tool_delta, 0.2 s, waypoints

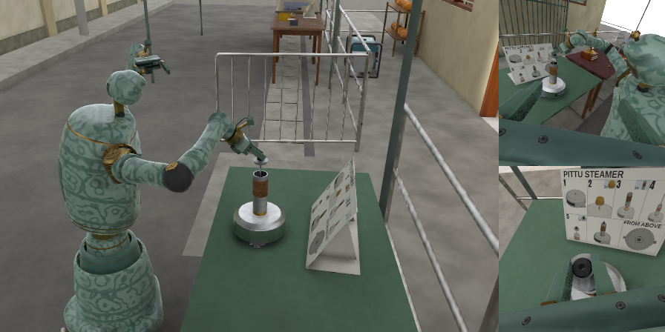R 46 709 1464, 72 66 21, 27 0 -96, 27. L -412 515 1884, 50 24 -83, -86 2 -51, 110. Base. Camera 1048, 0 46 89, 100 0 0

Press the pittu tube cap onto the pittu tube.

R489501510501500499473 L500501500501500500500 B500500500
